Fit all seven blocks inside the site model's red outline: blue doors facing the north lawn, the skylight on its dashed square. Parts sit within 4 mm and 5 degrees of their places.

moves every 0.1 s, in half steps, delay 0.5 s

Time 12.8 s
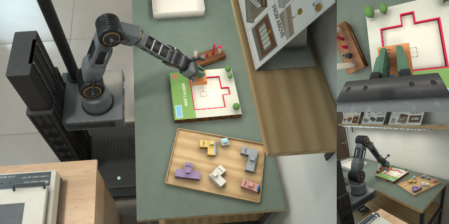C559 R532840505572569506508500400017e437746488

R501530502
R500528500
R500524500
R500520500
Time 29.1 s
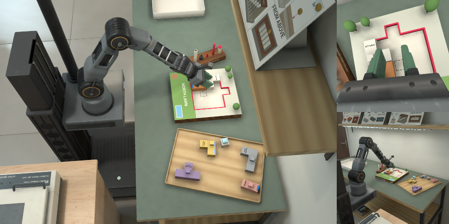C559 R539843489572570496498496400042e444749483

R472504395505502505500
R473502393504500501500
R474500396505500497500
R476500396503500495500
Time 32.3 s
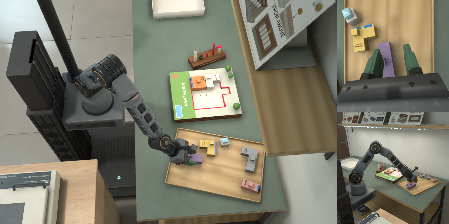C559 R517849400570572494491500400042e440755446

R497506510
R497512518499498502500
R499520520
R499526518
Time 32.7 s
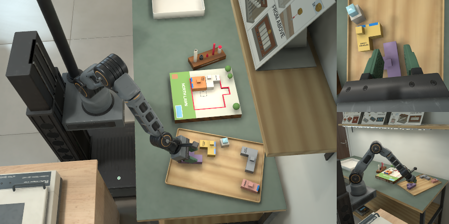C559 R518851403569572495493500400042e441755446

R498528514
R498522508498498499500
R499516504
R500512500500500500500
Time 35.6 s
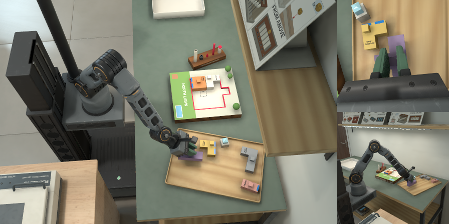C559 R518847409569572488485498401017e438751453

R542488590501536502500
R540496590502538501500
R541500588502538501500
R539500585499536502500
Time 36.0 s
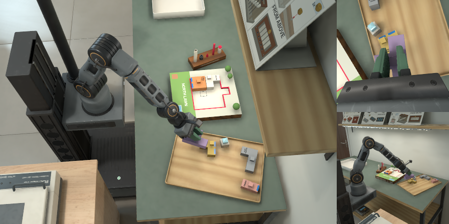C559 R524837421564572472461499408017e435747463

R537500585498536501500
R537500585498538499500
R539500585498538499500
R537500585498538499500
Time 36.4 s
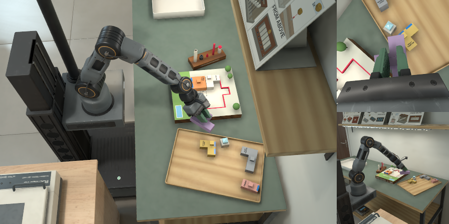C559 R533835440553573457437500422017e440747473

R537500585498538499500
R537502585497536497500
R536506582499534498500
R533510577501534498500
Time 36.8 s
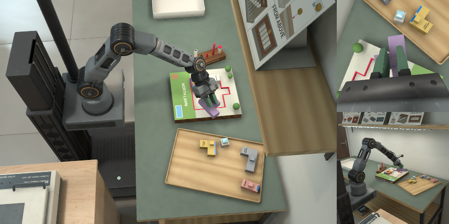C559 R542834459538573443418499443017e450752482

R527518561501528498500
R520524543501522498500
R510522523502516501500
R504516509501510502500
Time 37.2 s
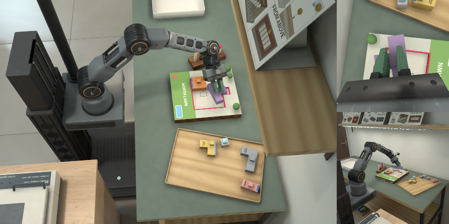C559 R550835477522571433405500468017e462764492

R499508502
R500502500500502500500
hold
R500500500
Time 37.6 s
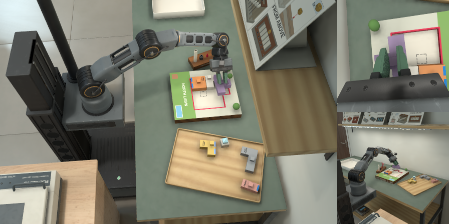C559 R555839489509572431401501488017e472781500

hold
R501504498499500498500
R502512499
R502520499
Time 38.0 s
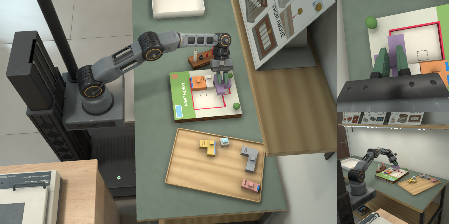C559 R555840490506572431400500492017e474785501

R501524498
R499526498
R500526500
R498522501
R495516503
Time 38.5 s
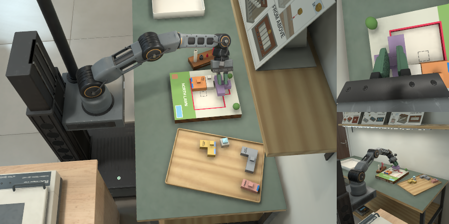C559 R556842490506572431400501492017e474786501

R497514503
R499512502
R500512500
R498510499
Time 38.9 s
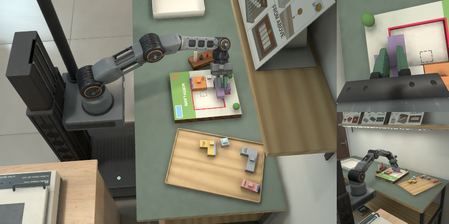C559 R556847489506572431400501492017e475788501

R500508500
R500508500
R500506500
R500506500
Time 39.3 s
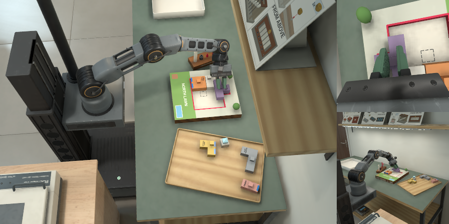C559 R555851490506572431400501492017e475789501

hold
hold
hold
R500500500501502498510
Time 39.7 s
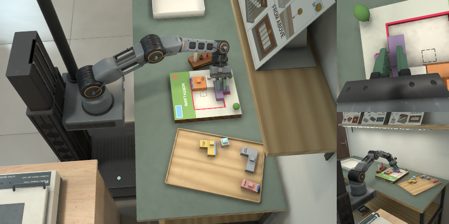C559 R555853490506572431400501492017e476790502

R500500500500502500509
R500500500500500500500
hold
hold
hold
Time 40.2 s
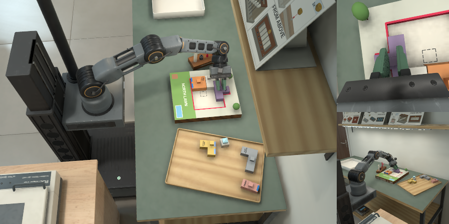C559 R555853490506572431400501492017e476790502

hold
hold
hold
hold
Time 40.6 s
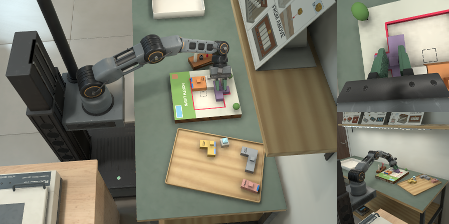C559 R555853490506572431400501492027e476790502

R500488500
R501476498
R506462487498492499500
R510458470498484499516
R520466441496476499500
R529480415496470499500
R533490401494468498500
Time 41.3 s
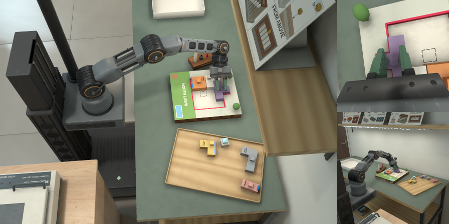C559 R555852490506572431400501492026e475790502

R533496399494466498500
R533498399493464496500
R533498401491466495500
R532498405491466494500
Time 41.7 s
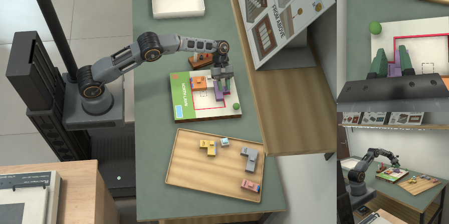C559 R559844478518570431403501475035e473780495

R533498407492466492500
R532498411492466490500
R531498415492466490500
R530498419492464490500
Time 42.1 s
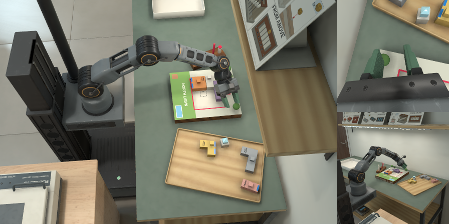C559 R565843459534566434411501455042e472776487

R528498419493464488500
R528498419495466488500
R530500421499468489500
R529504423500470494500
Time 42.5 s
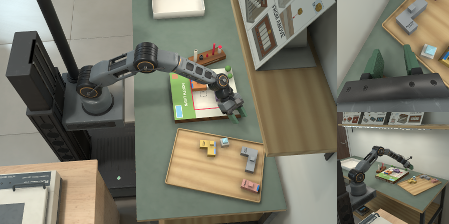C559 R573843437556559442427502432042e471774474

R526508426499472496500
R521510439499478498500
R516514455498486499500
R514516462498490501500
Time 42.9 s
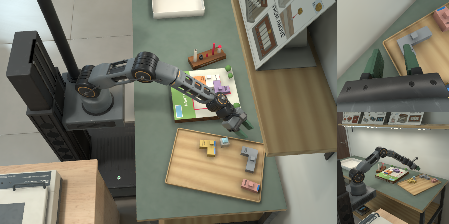C559 R578843422571553454444503417042e470776465

R514522464499490504500
R512530470500490506500e510548478
R508530479500494508500
R502528492500496508500
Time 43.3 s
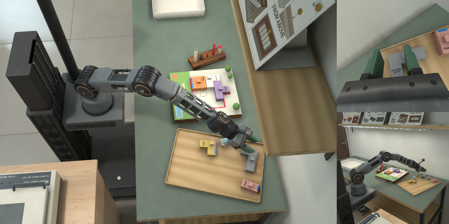C559 R582845408579551467460503408042e471783454

R501506496
hold
R500502500
hold
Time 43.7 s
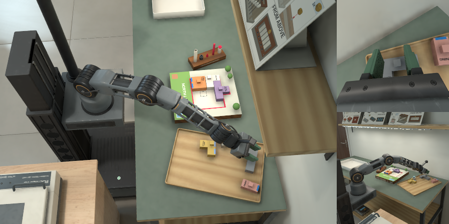C559 R584852401579555473467501406042e474794448

hold
R502506501
R504514501
R504520501
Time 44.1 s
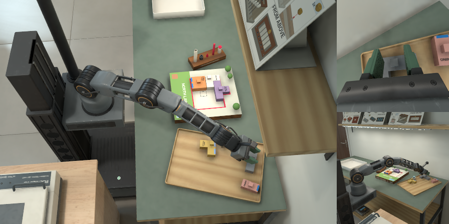C559 R584853400579556474468500405042e474795448

R502520501
R499516502
R500512500
hold
hold
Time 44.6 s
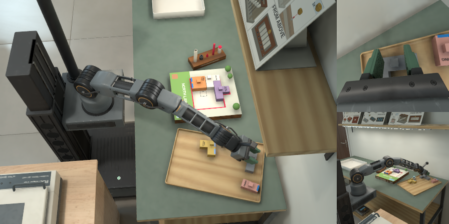C559 R585855400579556474468500405042e474797448

R500498500498498499460
R500500500498498499460
R500500500500500500460
R500500500500500500461
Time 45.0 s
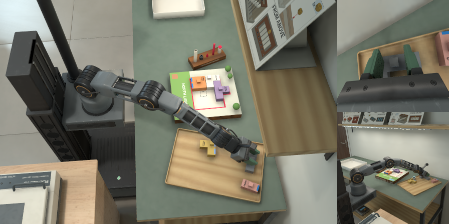C559 R585858401579556474468500405042e475799448

hold
hold
hold
hold
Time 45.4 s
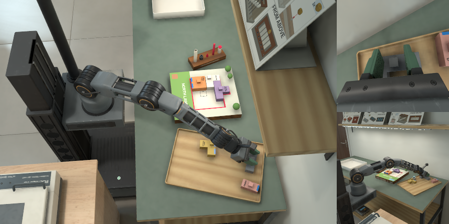C559 R585858401579556474469500405035e475799447

hold
hold
R500488500
R500476500
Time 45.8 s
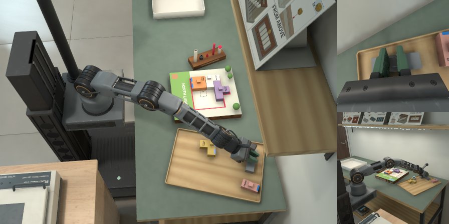C559 R585858401579555474469500405017e475799447

R500458500501502498500
R500448500502504494500
R498446499501506490500
R497450497499510487500
R495460497499514489500
R494468498498514491500
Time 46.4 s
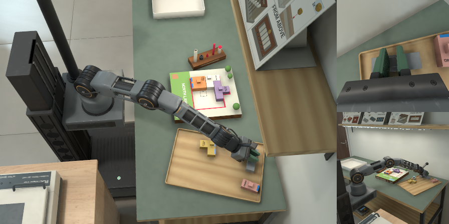C559 R585855401579555474469500405017e474798448

R493470496498514493500
R488470492497520495500
R478464490499528498500e493468517
R466468487499536502500e488472520
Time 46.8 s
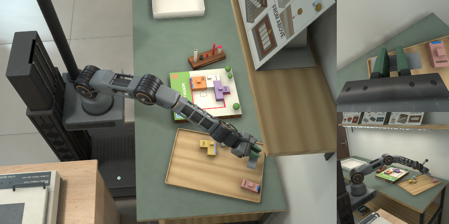C559 R585844400581549469463502407017e473791449

R452476485502540507500
R450478486504538509500
R448498486506538510500
R450510485506538510500
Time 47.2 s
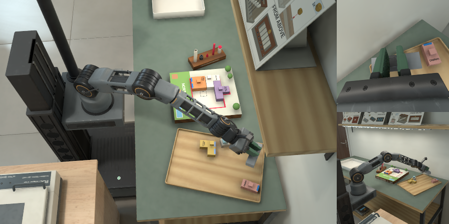C559 R582836399578544456449503414017e471783452

R450520486508536510500
R458532489508536508500
R465540491507534506500
R475546493503532503500
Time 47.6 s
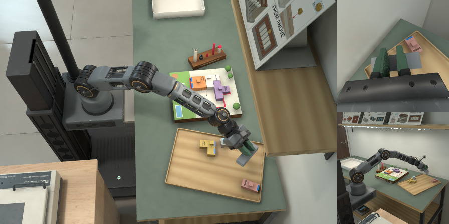C559 R573833396563548439430502429017e469778455

R481546495502530501500
R488544497500526500500
R492538498500524500500
R496538499498518499500
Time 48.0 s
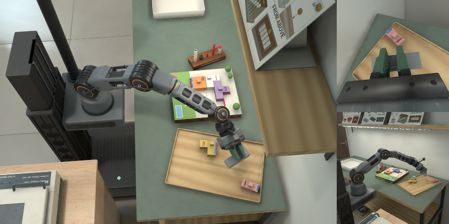C559 R563838393541555428413500450017e469777456

R498538499498510499500
R498536499498506499500
R498530499
R500524500
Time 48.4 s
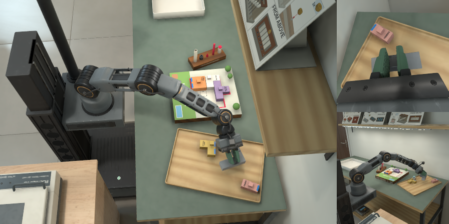C559 R560847392525557421405500470017e473785457

R500516500
R500508500
R500504500
R500504500502500501500
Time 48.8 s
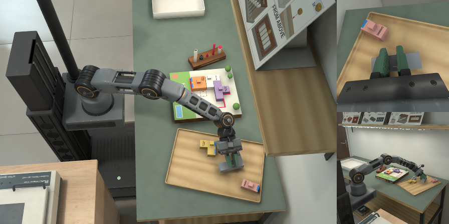C559 R559855392519556419403500477017e476793457

hold
hold
R500502500500500500510
R500500500500500500509
hold
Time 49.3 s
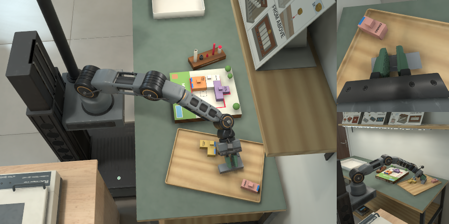C559 R559858392519555419403500477017e477795457

hold
hold
hold
hold
hold
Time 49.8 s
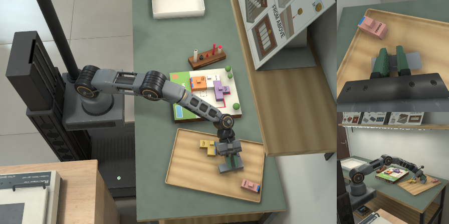C559 R559858392519555419403500477025e477795457

R500488500
R500476500502498501500
R502474501502492501500
R502478501500484500516
R504486501501474502500
R504492501504466501500
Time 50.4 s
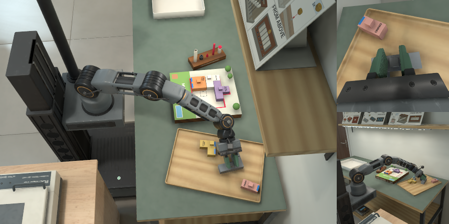C559 R559858392519556419403500477026e477795457

R506496502504464501500
R506494502502464501500
R505494503502462501500
R505494503504462501500
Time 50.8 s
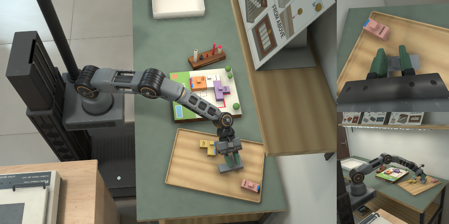C559 R560853392524556421404500471026e475790457

R503496503504464501500
R503496503502464501500
R503496503502462501500
R503496503504462501500
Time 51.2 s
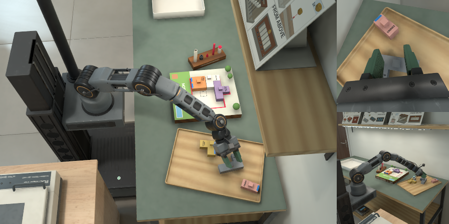C559 R561852392542558430415500448042e471782454

R502496501503464503500
R502498501501464502500
R504502501501462502500
R502504501503462505500
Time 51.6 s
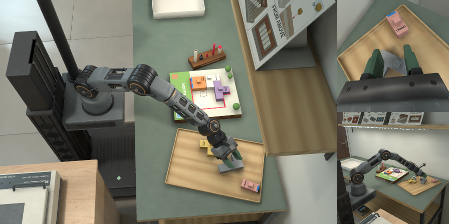C559 R562851393561560448435500424042e466777450

R501504502503464505500
R501504504501464504500
R501504504501464504500
R501504504501464504500
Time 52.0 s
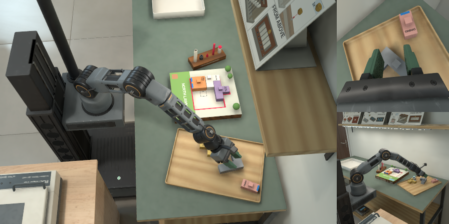C559 R562850394572561467458500409042e464777446

R500506506500464506500
R499506504500464506500
R499506504501470504500
R499504504499476504500
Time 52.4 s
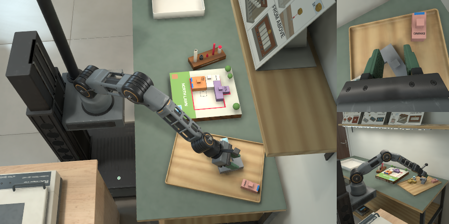C559 R562851395575564486481500402042e463779442

R499502502499482502500
R499502502500490500500
R500500500500496500500
hold
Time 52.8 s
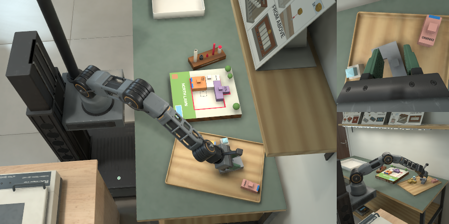C559 R562853396573568506508500400042e463784438

hold
hold
R498508501499500502500
R498518501
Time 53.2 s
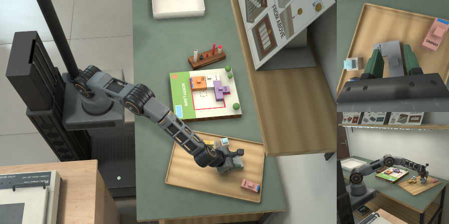C559 R562853396570569516522500402042e464788436

R498524501498498501500
R498522501
R500516500500500500500
R500510500
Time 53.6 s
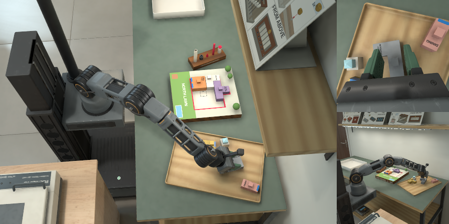C559 R562853396570569516522500402042e464789436

hold
hold
R500500500
R500502500500500500460
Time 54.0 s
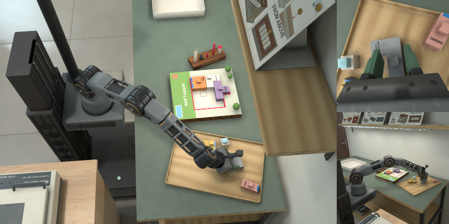C559 R561858396569570516523499403042e465791435

R500500500500500500460
R500500500500500500460
R500500500500500500461
hold
hold
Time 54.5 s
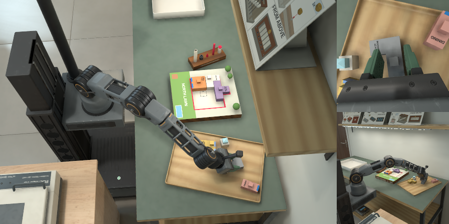C559 R561859396569570516523500403042e465791435

hold
hold
hold
hold
